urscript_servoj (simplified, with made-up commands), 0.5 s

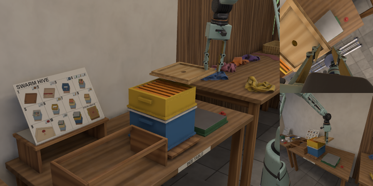R joints 29 18 110 5 50 12, 612 -301 401, 6 4 -100, -70 -71 -8, 55. Torso joints 85. Base. Camera -290 1264 874, 64 -69 -34, -73 -68 -1
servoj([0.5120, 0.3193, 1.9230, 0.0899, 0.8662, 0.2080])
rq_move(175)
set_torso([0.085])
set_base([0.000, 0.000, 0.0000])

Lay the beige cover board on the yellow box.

servoj([0.3205, 0.2685, 2.0030, 0.0932, 0.8390, 0.3941])
rq_move(207)
set_base([0.000, 0.000, -0.0001])
